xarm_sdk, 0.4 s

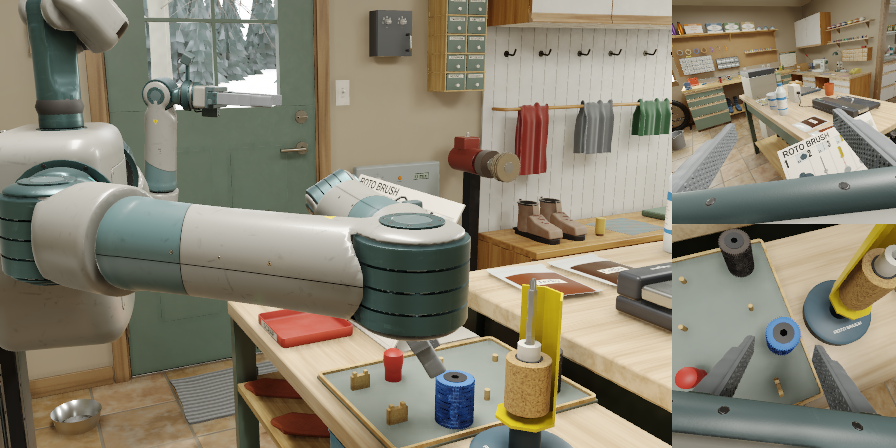R 553 -189 112, 49 -14 -86, -26 -97 1, 78. L 419 524 440, 96 -28 -7, -28 -96 2, 128. Base. Camera 237 -1045 511, 20 95 -22, 98 -21 -1
right.set_servo_cartesian([552.6, -188.8, 111.8, 179.7, -30.9, -15.0])
right.set_gripper_position(515)
left.set_servo_cartesian([418.7, 523.9, 439.7, 161.7, -85.7, 1.9])
left.set_gripper_position(850)
base.move(0.0, 0.0, 0.0)

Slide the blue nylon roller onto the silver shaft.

right.set_servo_cartesian([556.9, -188.6, 90.9, 180.0, -31.7, -16.5])
left.set_servo_cartesian([418.4, 522.9, 440.3, 163.0, -85.8, 0.5])
base.move(0.0, -0.2, 0.0)
